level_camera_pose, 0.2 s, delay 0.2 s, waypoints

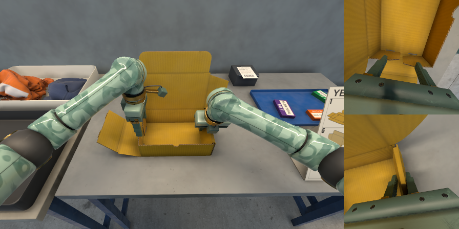R 131 477 392, -3 93 37, 100 3 1, 23. L -111 430 371, 1 100 0, -5 0 -100, 75. Base. Head 0 46. Camera 519, 0 72 70, 100 0 0
R533619348497593537600503501023 L472607343501600500495500400075 B500500500 E500500

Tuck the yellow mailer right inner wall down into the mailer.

R535624349499593538600501500013 L472610343501600499495499400076
